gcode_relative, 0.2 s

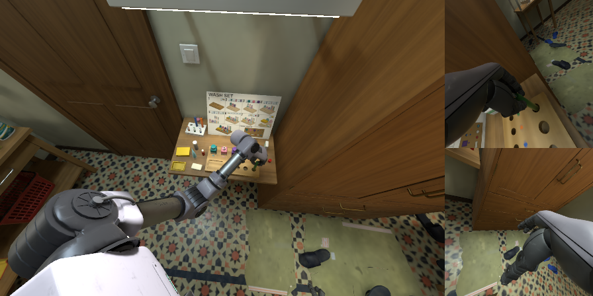R 270 -330 83, 0 0 -100, 100 0 0, 96, tips 15 -12 123, 26 105 124, 5 106 125, -16 106 122, -40 102 103. L 571 151 120, 0 -2 -100, -64 77 -2, 8, tips 15 -34 124, 21 -58 125, 5 -57 125, -12 -42 56, -28 -40 51. Base. Head 45 60. Camera 207 47 856, 35 36 -87, 71 -70 0

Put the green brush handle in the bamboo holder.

T2 G91 G1 X0.2 Y-0.3 Z-5.0 A0.0 B0.0 C0.0 S0.0
